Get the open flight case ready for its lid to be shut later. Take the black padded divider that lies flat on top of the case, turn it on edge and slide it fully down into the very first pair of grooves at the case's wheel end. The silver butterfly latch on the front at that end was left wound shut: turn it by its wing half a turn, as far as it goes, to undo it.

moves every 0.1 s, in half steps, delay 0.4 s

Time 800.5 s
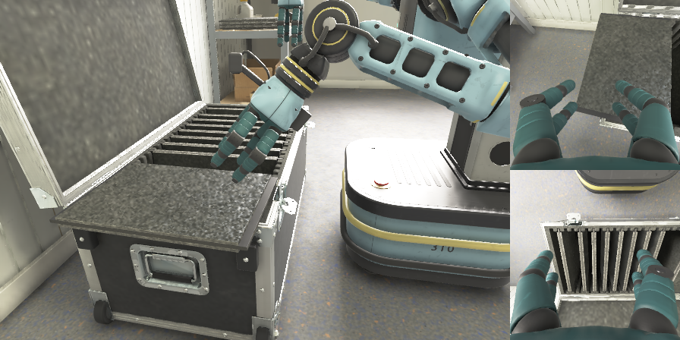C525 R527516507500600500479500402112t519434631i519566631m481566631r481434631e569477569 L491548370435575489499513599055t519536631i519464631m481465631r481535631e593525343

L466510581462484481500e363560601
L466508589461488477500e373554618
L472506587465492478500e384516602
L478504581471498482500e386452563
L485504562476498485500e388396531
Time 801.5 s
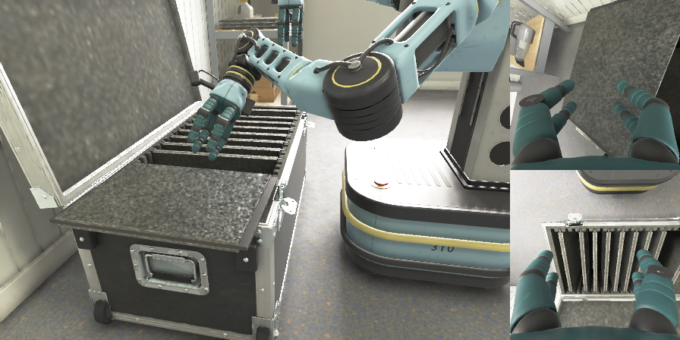C525 R527516508500600500479500402112t519434631i519566631m481566631r481434631e569477569 L478554401455569442491561579056t519536631i519464631m481464631r481536631e540524365

L482518578465498472500e466474652
L485520575468498473500e488498647
L489518561476500478500e502510620
L494514544482502485500e509514590
L498510526491502492500
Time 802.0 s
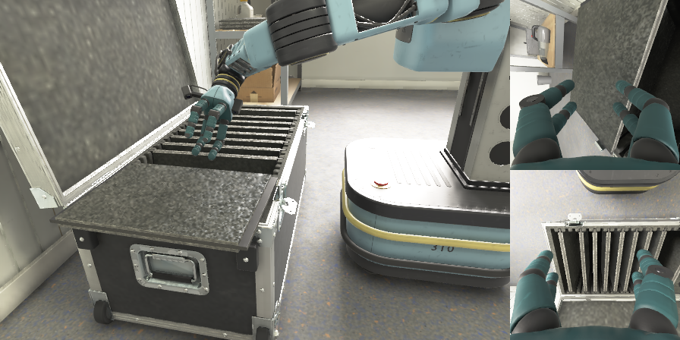C525 R527516507500600500479500402112t519434631i519566631m481566631r481434631e569477569 L474558415471558424501580560056t519536631i519464631m481464631r481536631e521503387

hold
hold
hold
hold
L497514492498500501500t500495500i500505500m500505500r500495500
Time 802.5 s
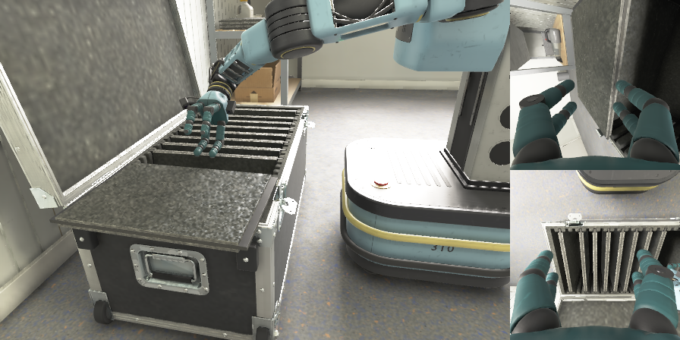C525 R527516508500600500479500402112t519434631i519566631m481566631r481434631e569477569 L472561425479548415511588547056t519536631i519464631m481464631r481536631e521504412

L496530487494500500500
L495550478488500502500t500495500i500505500m500505500r500495500
L494560475484500503500t500495500i500505500m500505500r500495500
L491558467487502504500t500495500i500505500m500505500r500495500
L492550463489502504500t500495500i500505500m500505500r500495500
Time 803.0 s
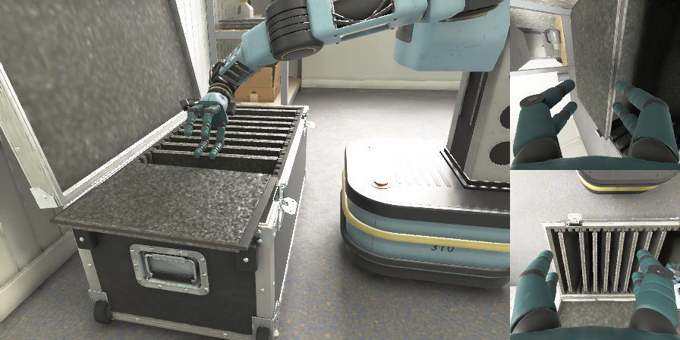C525 R527516508500600500479500402112t519434631i519566631m481566631r481434631e569477569 L472562425478547415511588546052t519534631i519466631m481466631r481534631e521504412

L491534461t500495500i500505500m500505500r500495500
L492520463t500495500i500505500m500505500r500494500
L496508474t500495500i500505500m500505500r500494500
Lt500495500i500505500m500505500r500494500
Lt500495500i500505500m500505500r500494500
